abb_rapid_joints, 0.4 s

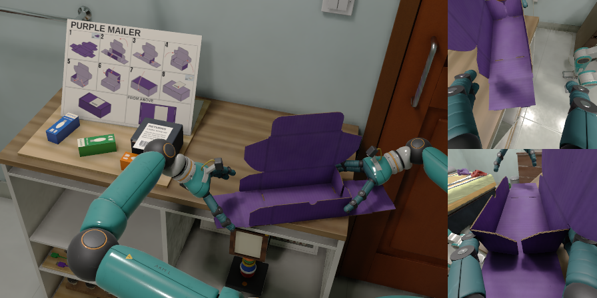R joints 102 43 -57 50 140 -77 4, 634 -12 42, -21 89 -40, 97 23 0, 126, tips 0 -79 144, 12 74 147, -12 66 146. L joints 85 96 -52 95 138 -66 12, 540 280 82, 12 -70 -70, -99 -4 -14, 126, tips 0 81 141, 12 -81 143, -12 -80 143. Torso joints 303. Base. Camera -350 329 995, 76 -2 -64, 0 -100 4
T_ROB_R: MoveAbsJ [101.5,43.3,-57.4,49.6,140.2,-77.4,4.4], vmax, fine, tool0;
T_ROB_R: g_MoveTo 126.1;
T_ROB_R: Set_thumb [0.0,-78.6,144.0];
T_ROB_R: Set_index [11.5,73.5,146.7];
T_ROB_R: Set_middle [-11.5,66.3,145.6];
T_ROB_L: MoveAbsJ [85.4,96.4,-51.6,95.1,138.4,-65.7,11.7], vmax, fine, tool0;
T_ROB_L: g_MoveTo 126.1;
T_ROB_L: Set_thumb [0.0,81.4,141.4];
T_ROB_L: Set_index [11.5,-80.6,142.9];
T_ROB_L: Set_middle [-11.5,-80.4,142.7];
Set_torso [303.0];
Set_base [0.0,0.0,0.0];

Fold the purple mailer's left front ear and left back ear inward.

T_ROB_R: MoveAbsJ [101.5,43.3,-57.5,49.6,140.2,-77.3,4.6], vmax, fine, tool0;
T_ROB_R: g_MoveTo 116.7;
T_ROB_R: Set_thumb [0.0,-74.3,145.8];
T_ROB_R: Set_index [11.5,73.2,146.9];
T_ROB_R: Set_middle [-11.5,59.1,146.7];
T_ROB_L: MoveAbsJ [82.8,95.0,-56.5,93.7,147.1,-54.2,15.2], vmax, fine, tool0;
T_ROB_L: Set_thumb [0.0,80.8,141.7];
T_ROB_L: Set_index [11.5,-80.5,143.0];
T_ROB_L: Set_middle [-11.5,-80.0,142.6];
